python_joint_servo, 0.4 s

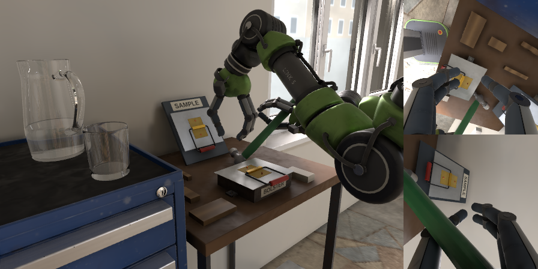R joints 4 -29 125 -8 -37 -9, 510 -249 175, 99 3 14, -14 28 95, 7, tips 0 -15 146, 12 10 146, -12 10 146. L joints -32 13 117 -20 -94 -156, 500 3 172, 0 0 -100, 100 -1 0, 38, tips 0 28 145, 12 -27 147, -12 -27 147. Torso joints 638. Base. Camera 206 616 360, 50 -82 -28, -85 -52 -2
right.servo_j([0.078, -0.500, 2.178, -0.145, -0.642, -0.163])
right.gripper.move(0.007)
right.move_thumb(0.000, -0.015, 0.146)
right.move_index(0.012, 0.010, 0.146)
right.move_middle(-0.012, 0.010, 0.146)
left.servo_j([-0.558, 0.232, 2.042, -0.346, -1.645, -2.729])
left.gripper.move(0.038)
left.move_thumb(0.000, 0.028, 0.145)
left.move_index(0.012, -0.027, 0.147)
left.move_middle(-0.012, -0.027, 0.147)
torso.move(0.638)
base.move(0.000, 0.000, 0.000)

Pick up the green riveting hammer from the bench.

right.servo_j([-0.368, -0.612, 2.172, -0.465, -0.580, 0.283])
right.gripper.move(0.005)
right.move_thumb(0.000, -0.012, 0.145)
left.servo_j([-0.562, 0.233, 2.044, -0.348, -1.650, -2.728])
left.move_thumb(0.000, 0.028, 0.146)
